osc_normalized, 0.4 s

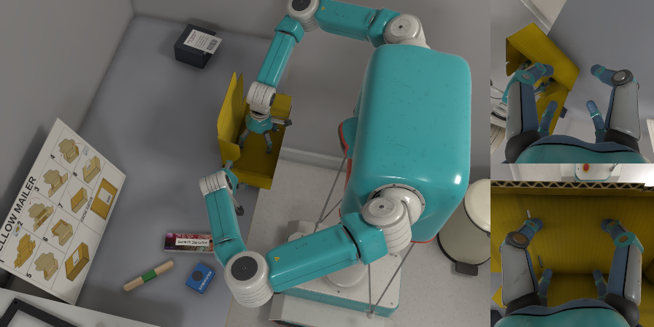R 395 -140 828, 0 0 -100, 71 70 0, 111, tips 0 -61 124, 60 0 124, 0 63 123, -60 0 124. L 443 83 903, 1 -55 -84, 0 84 -55, 76, tips 0 44 124, 44 0 123, 0 -45 124, -44 0 123. Base. Camera 246 824 2283, 10 -51 -86, -98 -22 2

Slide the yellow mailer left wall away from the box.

[-0.084, -0.055, 0.308, 0.012, 0.016, -0.014, -0.29, 0.000, 0.052, 0.007, -0.089, 0.000, 0.004, 0.000, -0.095, 0.011, 0.088, 0.000, 0.005, -0.221, 0.000, -0.004, 0.245, 0.029, 0.335, 0.06, 0.000, -0.030, -0.006, -0.031, 0.000, -0.006, 0.000, 0.035, -0.006, 0.031, 0.000, -0.006, 0.000, 0.000, 0.000]
